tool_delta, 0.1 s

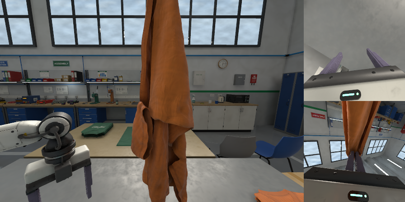R 37 -297 287, -51 -17 85, -86 0 -51, 6. L -255 360 261, 0 100 0, 71 0 71, 100. Base. Head 0 8. Camera 591, 0 14 99, 100 0 0

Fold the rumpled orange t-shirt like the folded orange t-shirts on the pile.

R500500500500500500501 L500500500 B500500500 E500501
